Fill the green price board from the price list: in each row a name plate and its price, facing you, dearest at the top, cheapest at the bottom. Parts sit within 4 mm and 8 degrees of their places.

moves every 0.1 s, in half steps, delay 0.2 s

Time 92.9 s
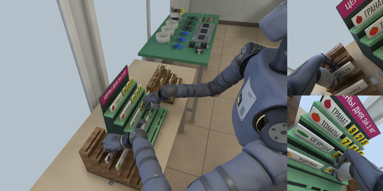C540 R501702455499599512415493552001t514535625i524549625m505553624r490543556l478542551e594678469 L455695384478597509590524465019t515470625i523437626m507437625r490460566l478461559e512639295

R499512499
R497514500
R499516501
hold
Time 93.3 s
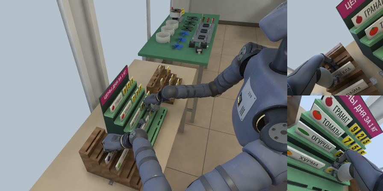C540 R501705455499599512415493552001t514535625i524549625m505553624r490543556l478542551e594679468 L455695384478597509590524465019t515470625i523437626m507437625r490460566l478461559e512639295

R500502500
hold
hold
R501500499503494506500t503513496i499497499m500496498
R501500499507486510500t501500500i500501500m500499500
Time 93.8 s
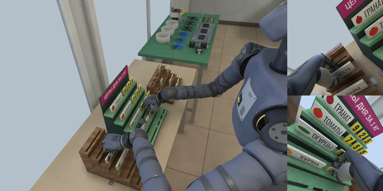C540 R501706455499599512415493552001t514535625i524549625m505553624r490543556l478542551e595679468 L455695384478597509590524465019t515470625i523437626m507437625r490460566l478461559e512639295

R503500500508484512500t500498500i500502501m500502500
R503498500507482513500t500498500i500503501m500503500
R503498497508482514500t500497499i501505501m500505500
R503496497508484512500t500494499i501510500m500509500r500499502l500499501
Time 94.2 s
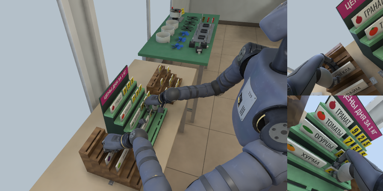C540 R501706455489598517410483541005t514532625i524551626m505554624r490543556l478542551e600678472 L455695384478597509590524465019t515470625i523437626m507437625r490460566l478461559e512639295

R503480500504490507500i499509499m500507501r500497503l500500503
R504466504t501498500i499511499m501505501r500498506l500499504
R516468526t501502500m501502501r500499504l501498506e514480533
R533480548i500504500r500500503
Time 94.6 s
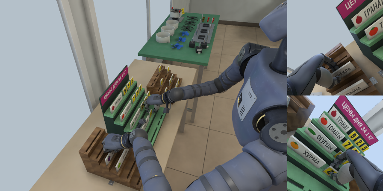C540 R501702456482596519409476533019t514527624i524560625m505562625r490540559l478541553e603676475 L455695384478597509590524465019t515470625i523437626m507437625r490460566l478461559e512639295

R552492569499500501500r500500502l500500503
R560500580497500503500r500500502l500500502
R563506583496500501500r500500502
R563510583r500500502
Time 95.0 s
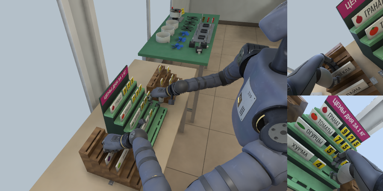C540 R511699469481596518409476533019t515530624i524564625m506563625r490540563l478540558e616668486 L455695384478597509590524465019t515470625i523437626m507437625r490460566l478461559e512639295

R560510583497500500500r500500502e574416551
R560512583r500500502l501500501e569408548
R562514585499500501500
R562514585499500501500
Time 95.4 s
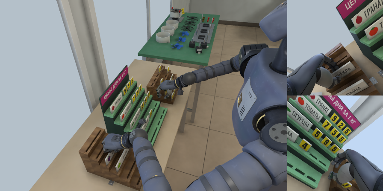C540 R525702487480597516409476533019t515530624i524564625m506563625r490540565l478539559e633650498 L455695384478597509590524465019t515470625i523437626m507437625r490460566l478461559e512639295

R559514585497500500500
R557518583497502500500
R556524582499502501500
R551530576499500501500
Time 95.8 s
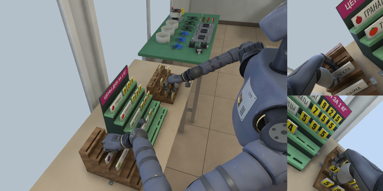C540 R537705506479597513409476534019t515530624i524564625m506563625r490540566l479539560e643634501 L455695384478597509590524465019t515470625i523437626m507437625r490460566l478461559e512639295

R536538557
R518542532
R507540513500500500500
R501532501
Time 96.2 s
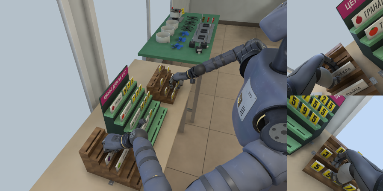C540 R545713518479597512409476534019t515530624i524564625m506563625r490540566l479539560e647633500 L455695384478597509590524465019t515470625i523437626m507437625r490460566l478461559e512639295

R500518500
R500506500
hold
hold
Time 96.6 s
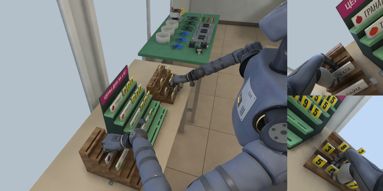C540 R545717519479597512409476534019t515530624i524564625m506563625r490540566l479539560e647637498 L455695384478597509590524465019t515470625i523437626m507437625r490460566l478461559e512639295

hold
hold
R500500500499500499500t500504500i500495500m500495500
R500500500497502494500
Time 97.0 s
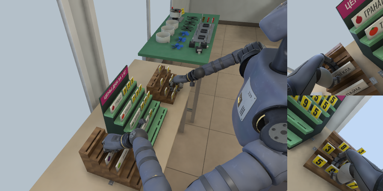C540 R545717519479597512409476534019t515530624i524564625m506563625r490540566l479539560e647637498 L455695384478597509590524465019t515470625i523437626m507437625r490460566l478461559e512639295

R500500500498502491500t500504500i500495500m500495500
R500498500498500491500t500504500i500494500m500495500
R500498500496500493500t500504500i500495500m500495500
R499496501496500493500t500504500i500494500m500495500
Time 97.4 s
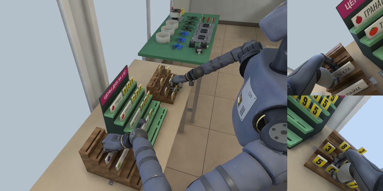C540 R545717519484598511408481535009t515534624i524558626m506557625r490540566l479539560e644633501 L455695384478597509590524465019t515470625i523437626m507437625r490460566l478461559e512639295

R499486501t500504500i500494500m500495500
R499470501500500497500t500506498i499497498m500497498r500500499l500500499
R496448498t501514494i498494496m499495496r500500497l500500497
R485430492t502521491i498492495m499492494e504460507
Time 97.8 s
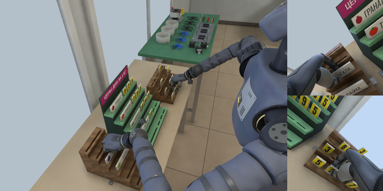C540 R545714519487599509408485536003t515535625i524553626m506554626r490540566l479539560e641626504 L455695384478597509590524465019t515470625i523437626m507437625r490460566l478461559e512639295

R467424479499500499500t502519492r500500497e498482504
R450424467t502518493i498491497r500500497l501500498e490502504
R437438449500500497500l501500498e467510511
R435456435r500500497l501500498e440490523
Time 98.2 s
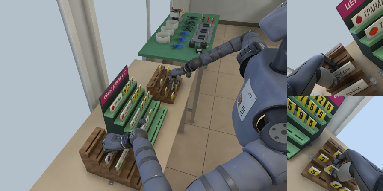C540 R539698515488599508408486536001t515538623i524554625m506554625r491540562l479540557e641622506 L455695384478597509590524465019t515470625i523437626m507437625r490460566l478461559e512639295

R449476444r500500497l500500498e437470526
R470490462
R479496468r499501497l500500498
R477498464
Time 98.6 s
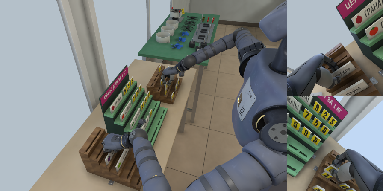C540 R528692503489599509408487536001t515538624i524554625m506554624r491540559l479540554e630619510 L455695384478597509590524465019t515470625i523437626m507437625r490460566l478461559e512639295

R472498458497500500500
R462504438m500492496r500501499l500501499
R451512417499498499500
R447516407
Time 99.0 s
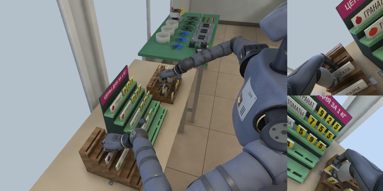C540 R522692493490599508408487536001t515538624i524554625m506554624r490541557l479540552e626637506 L455694384478597509590524465019t515470625i523437626m507437625r490460566l478461559e512639295

R449518409501500499500r500502499l500501499
R451522414
R458526427500500500500
R471528453
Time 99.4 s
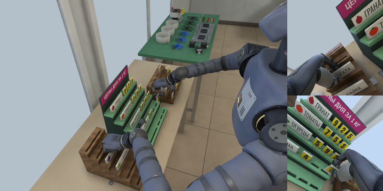C540 R511696474491599508407488536001t515538624i524554625m507554624r490542556l478541551e611659495 L455695384478597509590524465019t515470625i523437626m507437625r490460566l478461559e512639295

R484524480
R495514494
hold
hold
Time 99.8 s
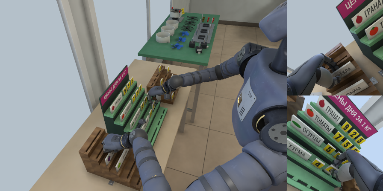C540 R506701467491599508407489536001t515538624i524554625m507554624r490543556l478542551e606665490 L455695384478597509590524465019t515470625i523437626m507437625r490460566l478461559e512639295

R500500500499500499500
hold
hold
R500502503499500499500
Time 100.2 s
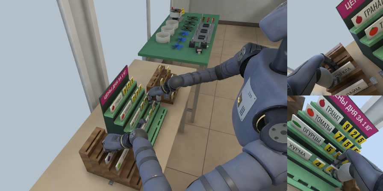C540 R506701467491599507407489536001t515538624i524554625m507554624r490543556l478542551e606665490 L455695384478597509590524465019t515470625i523437626m507437625r490460566l478461559e512639295

R498506504497502497500
R499508501496502498500
R499508499
R500510500
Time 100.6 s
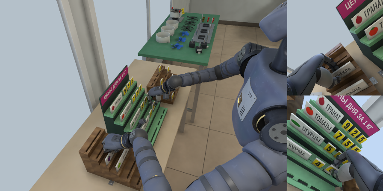C540 R506703468493600506407491537001t515538624i524554625m507554624r490543556l478542551e606665490 L455695384478597509590524465019t515470625i523437626m507437625r490460566l478461559e512639295

R500512500
R501516499
R501516499
R501510501
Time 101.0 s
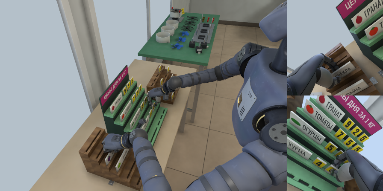C540 R506705467493600505407491537001t515538624i524554625m507554624r490543556l478542551e606666489 L455695384478597509590524465019t515470625i523437626m507437625r490460566l478461559e512639295

Rt503518493
hold
hold
R500500500503500503500t501509497i499495498m499496498
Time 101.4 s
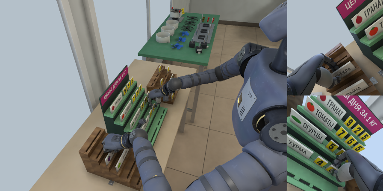C540 R506706468493600505407491537001t516538624i524554625m507554624r490543556l478542551e607666489 L455695384478597509590524465019t515470625i523437626m507437625r490460566l478461559e512639295

R501500499507498510500t499500500i500499500m500499500
R503498497509498519500t500498500i500502500m500502500
R504494499512498522500t500498500i500503500m500503500
R504480499508498514500t500497500i500504500m500504500e515494505
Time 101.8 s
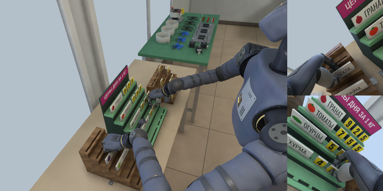C540 R506706468485598509408483535004t515536624i524554626m507555625r490543556l478542551e610667488 L455695384478597509590524465019t515470625i523437626m507437625r490460566l478461559e512639295

R504466504t500494500i500508500m500507500r500499502l500499501
R512466527t500495500m500507500r500497503l500499504
R526476555501500499500t500497500r500498506l500499503
R539486575r500499504l501499505
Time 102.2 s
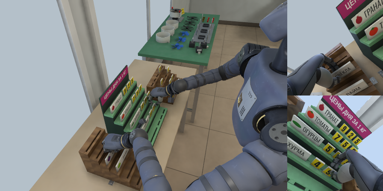C540 R507700470479597513409476534016t515531624i524562625m507561625r490542557l478541552e613663491 L455695384478597509590524465019t515470625i523437626m507437625r490460566l478461559e512639295

R546492588503500500500r500500503l500500503
R547496593m499500500r500500502l500500503
R546500594501502499500r500500502l500500502e544408541
R543502594503502497500r500500502e537404537
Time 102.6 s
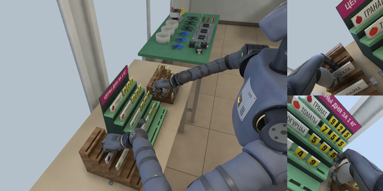C540 R517698488479597514409475533019t515530624i524563625m507564625r490540562l478540557e625648501 L455695384478597509590524465019t515470625i523437626m507437625r490460566l478461559e512639295

R543502594r500500502e528404531
R543502591503500500500r500500502l501500501
R542502587503500500500r500500502e506406521
R537502575e504428513
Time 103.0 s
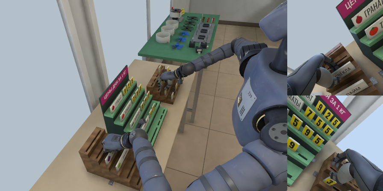C540 R526699509480597516409476533019t515530624i524563625m506564625r490540565l478540559e631627508 L455695384478597509590524465019t515470625i523437626m507437625r490460566l478461559e512639295

R530502562501500499500l500499501e516476499
R529504558503500497500e527506491
R534504567e529508490
R540506582503500500500e524504491
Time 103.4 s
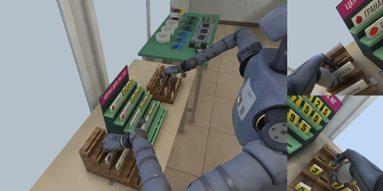C540 R533699524481597517409476533019t515530624i524563625m506564625r490540566l479539560e634619509 L455695384478597509590524465019t515470625i523437626m507437625r490460566l478461559e512639295

R543510591504500499500e520504492
R540512591e504498499
R531520572
R521530546
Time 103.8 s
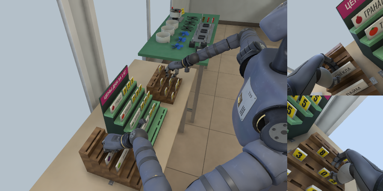C540 R541701543481596519408476532019t515530624i524563625m506564625r490540566l479539560e638619507 L455695384478597509590524465019t515470625i523437626m507437625r490460566l478461559e512639295

R510534523501502499500
R502532509
R500524500
hold
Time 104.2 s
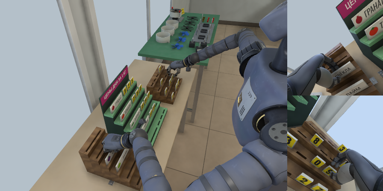C540 R544708549482596519409476533019t515530624i524563625m506564625r490540566l479539560e635621508 L455695384478597509590524465019t515470625i523437626m507437625r490460566l478461559e512639295

hold
hold
hold
R500500500499500499500t500504500i500495500m500496500
R500500500499500496500
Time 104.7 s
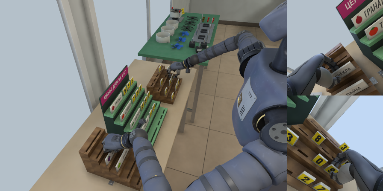C540 R544710549482596520409476533019t515530624i524563625m506564625r490540566l479539560e635623508 L455695384478597509590524465019t515470625i523437626m507437625r490460566l478461559e512639295

R497500500499500493500i500495500
R497500500497500494500t500503501i500494500m500496501
R497498500496500493500t500503501i500495500m500496501
R500498500498500491500t500504500i500494500m500495500
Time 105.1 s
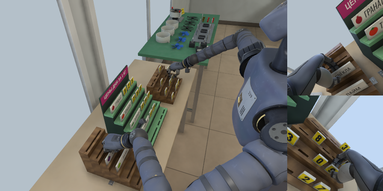C540 R544710549485597518408480533010t515534624i524558626m506559625r490540566l479539560e632619509 L455695384478597509590524465019t515470625i523437626m507437625r490460566l478461559e512639295

R503490503t500506500i500495500m500494500
R503486500499502499500t500502499i500499499m500494499
R501484499t500506498i499496498m500498499
R500482497t501514495i498493497m500496497r500500498l500500498
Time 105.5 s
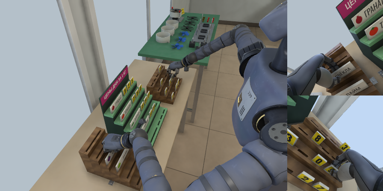C540 R544708549489598517407484534003t515536626i525553626m506554626r490540566l479539560e629614511 L455695384478597509590524465019t515470625i523437626m507437625r490460566l478461559e512639295

R505476490t502522492i497490497m499494496r500500497l501500497e533508491
R515470484t502522491i497490496m499492495e553524484
R519466477i497489496r500500497l501501497e559528478
R522466453500498497500t503521492m500491495r500500497e574544465
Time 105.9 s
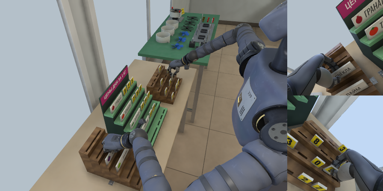C540 R545703547489598517407484534001t515538624i524553626m506554625r490540563l479539557e635615509 L455695384478597509590524465019t515470625i523437626m507437625r490460566l478461559e512639295

R522468423l500500498e581570450
R507474404i497489495r500500497l500500498e565590443
R489484399e533578456
R467492400499500499500r500500497l500501498e499552482
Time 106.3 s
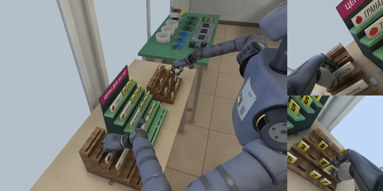C540 R550696533491598517407485534001t515538624i524553626m507554625r491540560l479539555e651629499 L455695384478597509590524465019t515470625i523437626m507437625r490460566l478461559e512639295

R454498406e476534500
R446502411
R440504414499500499500r499501499l500501498
R434504417
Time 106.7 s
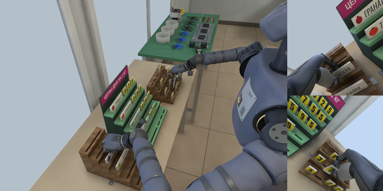C540 R541696512491598517407486534001t515538624i524553626m507554625r491540558l479540553e647639497 L455695384478597509590524465019t515470625i523437626m507437625r490460566l478461559e512639295

R431506422499500499500
R428508425r500501499l500501499
R425508425
R428508428
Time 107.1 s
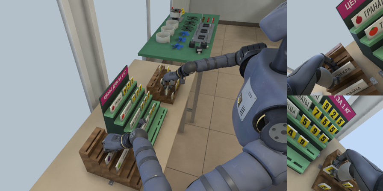C540 R526697494493598516407488534001t515538624i524553626m507554625r490541557l478541551e631651497 L455695384478597509590524465019t515470625i523437626m507437625r490460566l478461559e512639295

R433508434r500502499
R452512451499500499500
R474516472
R492514488
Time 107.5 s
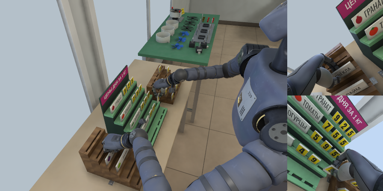C540 R512699481493599516407488535001t515538624i524553626m507554625r490543556l478542551e615665489 L455695384478597509590524465019t515470625i523437626m507437625r490460566l478461559e512639295

R499506496
hold
hold
R499502501501506499500
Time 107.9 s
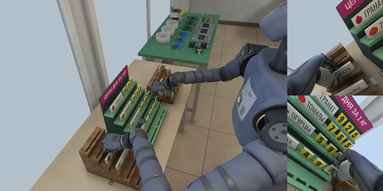C540 R511701479494599515407488534001t515538624i524553626m507554625r490543556l478542551e613666488 L455695384478597509590524465019t515470625i523437626m507437625r490460566l478461559e512639295

R497506503502512496500
R499508501
R500508500500504500500
R500510500
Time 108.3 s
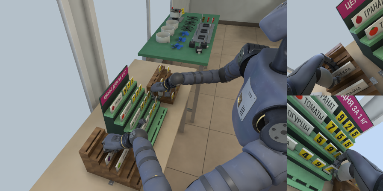C540 R510702479496599516409490539001t515538624i524553626m507554625r490543556l478542551e611668486 L455695384478597509590524465019t515470625i523437626m507437625r490460566l478461559e512639295

R500512500
R500514500
R500516500
R500510500
